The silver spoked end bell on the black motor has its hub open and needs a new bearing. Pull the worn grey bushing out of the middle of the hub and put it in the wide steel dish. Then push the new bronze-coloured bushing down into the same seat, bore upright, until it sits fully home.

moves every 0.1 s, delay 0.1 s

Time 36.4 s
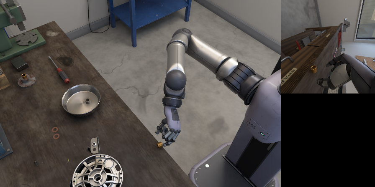C551 R513698360445579473544500410025t512513605i513565606m505537562r492534556e539676463

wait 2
R500509499t500501500i500499500
R500519498t500506499i500494499r500500499
R501524498t500503500i500497500r500499500
R501523499500499501500t500505499i500495499r500500499
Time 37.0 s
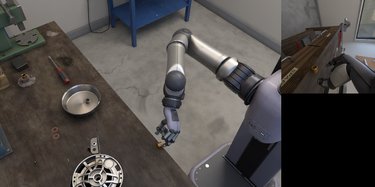C551 R513701360445579473544500410021t512516604i513562605m505537562r492534555e539677463

R501518499t500500501i500501500r500500501
R501515499t500499500
hold
hold
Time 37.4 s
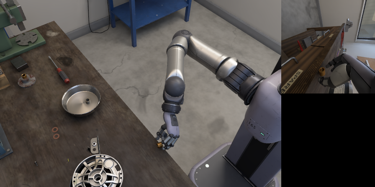C551 R513706360444578473545500411020t512517604i513562605m505537562r492534556e540679463

hold
hold
hold
Rt500505500i500496500
R500500499
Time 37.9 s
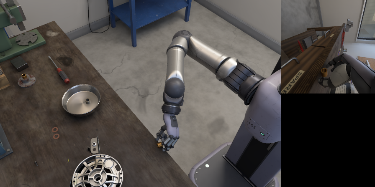C551 R513708360444578473545500411021t512516604i513562605m505537562r492534556e540679463

Ri500496500
Rt500504500i500496500
R501500500t500503500i500496500
Rt500503500i500496500
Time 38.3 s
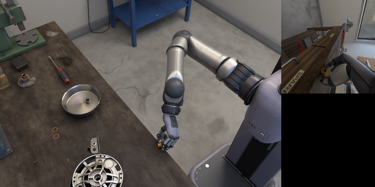C551 R513708360444578473545500411013t512522604i513558605m505537562r492534556e540679463

Rt500503500i500496500
Rt500503500i500496500
Rt500503500i500496500
Rt500499500i500499500
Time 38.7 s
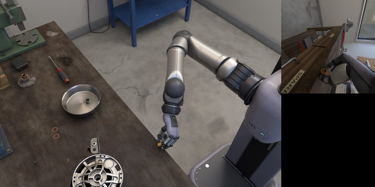C551 R513708360444578473545500411008t513524604i513553606m505537562r492534556e540679463

Rt501504499i501495499r500500499
Rt501509497i501491497m500500497r500500497
Rt501513496i502488496
hold
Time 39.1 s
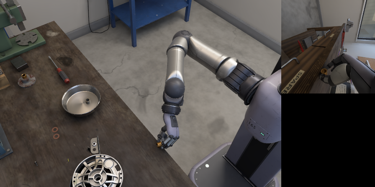C551 R513708360444578473545500411007t513525604i513552605m505537561r492534554e540679463

Rt501512497i502489496m500500497r500500498
Rr500500498
Rm500500497r500500498
Rm500500497r500500498
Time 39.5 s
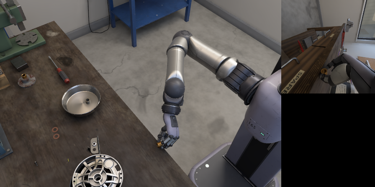C551 R513708360444579473545500411006t513525604i513552605m506537557r492534552e540679463

hold
Rm500500498r500500498
hold
Rm500501498r500501498
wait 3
Rr500501499
hold
hold
R499494498
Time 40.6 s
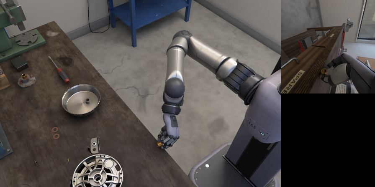C551 R513708360444579473545500411007t513526604i513552605m506538553r492536547e540679463

R498488496
R495481494499502498500
R493477493497505495500
R492475492495509490500
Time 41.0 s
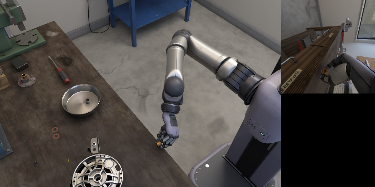C551 R512703358445579473543499410007t513526604i513552605m506538553r492536547e539677462

R491474491492512487500
R491474491491515484500
R490474490490516484500
R490474490490516483500e495491493
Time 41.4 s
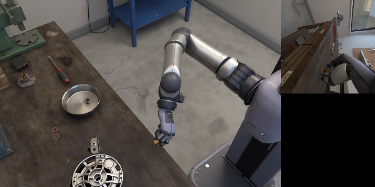C551 R510697356453584473531487406007t513526604i513552605m506538553r492536547e538674461

R490475490490516483500e495492493
R489475490491516483500
R489475491491516483500
R488475490490516483500
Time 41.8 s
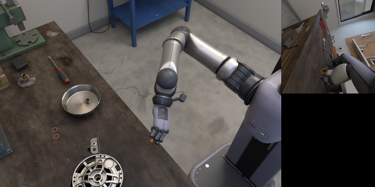C551 R506688353466590471508472404007t513526604i513552605m506538553r492536547e536669458

R488476490490516483500
R487476490490516483500
R487477490490516484500
R486478489490516484500
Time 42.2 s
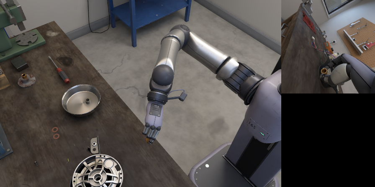C551 R503682350476592468488464407007t513526604i513552605m506538553r492536547e535667456

R486478489491516483500
R485479489491516483500
R485479489490516483500
R484480488490516483500
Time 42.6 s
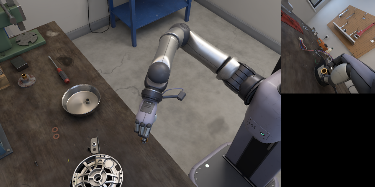C551 R499675347487592462466460415007t513526604i513552605m506538553r492536547e534663453

R483481488490516483500
R482482488491516483500
R482484487491516483500
R481486487490516484500
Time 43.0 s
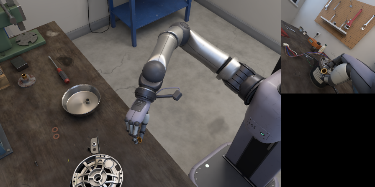C551 R493670343497589454444460427007t513526604i513552605m506538553r492536547e533658449

R481488486490516484500
R480490486490516484500
R480492486491516483500
R479495486491517483500
